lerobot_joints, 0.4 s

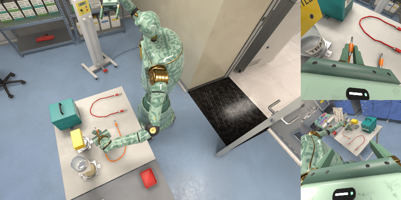R joints 69 75 -11 115 -72 97 -38, 355 -257 517, 23 86 -45, 92 -34 -18, 110. L joints 20 56 -12 74 -91 78 -102, 503 409 66, 43 -69 -58, -85 -52 0, 14. Torso joints 324. Base. Camera 232 876 1162, -10 -53 -84, -99 13 4
{"right_j1.pos": 69.0, "right_j2.pos": 75.2, "right_j3.pos": -11.2, "right_j4.pos": 114.9, "right_j5.pos": -72.0, "right_j6.pos": 97.0, "right_j7.pos": -38.4, "right_grip.pos": 100, "left_j1.pos": 20.1, "left_j2.pos": 55.9, "left_j3.pos": -12.2, "left_j4.pos": 74.2, "left_j5.pos": -90.9, "left_j6.pos": 77.8, "left_j7.pos": -102.3, "left_grip.pos": 13, "t1.pos": 324.5, "forward.pos": 0.0, "left.pos": 0.0, "turn_left.pos": 0.0}

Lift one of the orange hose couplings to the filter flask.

{"right_j1.pos": 69.0, "right_j2.pos": 75.3, "right_j3.pos": -11.2, "right_j4.pos": 115.0, "right_j5.pos": -72.0, "right_j6.pos": 97.0, "right_j7.pos": -38.4, "right_grip.pos": 100, "left_j1.pos": -3.0, "left_j2.pos": 60.0, "left_j3.pos": 7.2, "left_j4.pos": 91.2, "left_j5.pos": -89.3, "left_j6.pos": 58.9, "left_j7.pos": -77.4, "left_grip.pos": 0, "t1.pos": 324.7, "forward.pos": 0.1, "left.pos": -0.2, "turn_left.pos": 0.0}
